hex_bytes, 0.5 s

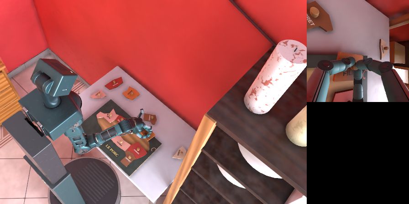R 103 1658 780, 71 71 -3, 32 -35 -88, 7, tips 0 -15 152, 4 3 147, -14 8 152. Base. Camera 1736, 7 86 51, 100 -8 0

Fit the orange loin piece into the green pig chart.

5FE6846CC84E83879FFFF800800800800800800800800800800800800
